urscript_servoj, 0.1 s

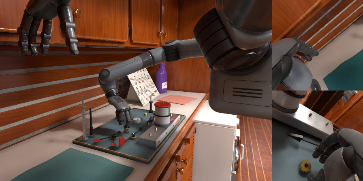R joints 81 34 -91 67 128 -89 -122, 535 -92 57, -1 0 -100, -96 29 0, 33, tips 17 23 123, 26 72 125, 6 72 124, -13 40 65. L joints 61 138 -39 141 114 -54 35, 429 336 396, 0 0 -100, -100 0 0, 96, tips 17 13 122, 29 -106 123, 6 -107 125, -18 -107 121. Torso joints 763. Base. Camera 48 630 390, 49 -85 -20, -87 -50 -1
servoj([1.4119, 0.5889, -1.5859, 1.1663, 2.2323, -1.5474, -2.1208]) # right
rq_move(169) # right
set_thumb([0.017, 0.023, 0.123]) # right
set_index([0.026, 0.072, 0.125]) # right
set_middle([0.006, 0.072, 0.124]) # right
set_ring([-0.013, 0.040, 0.065]) # right
servoj([1.0679, 2.4141, -0.6845, 2.4654, 1.9866, -0.9348, 0.6115]) # left
rq_move(0) # left
set_thumb([0.017, 0.013, 0.122]) # left
set_index([0.029, -0.106, 0.123]) # left
set_middle([0.006, -0.107, 0.125]) # left
set_ring([-0.018, -0.107, 0.121]) # left
set_torso([0.763])
set_base([0.000, 0.000, 0.0000])

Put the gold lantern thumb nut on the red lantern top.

servoj([1.4139, 0.5869, -1.5884, 1.1690, 2.2250, -1.5442, -2.1199]) # right
rq_move(150) # right
set_thumb([0.017, 0.019, 0.124]) # right
set_index([0.026, 0.075, 0.125]) # right
set_middle([0.006, 0.075, 0.125]) # right
set_ring([-0.013, 0.041, 0.067]) # right
servoj([1.0676, 2.4133, -0.6861, 2.4637, 1.9869, -0.9342, 0.6095]) # left
set_base([0.000, 0.000, -0.0001])
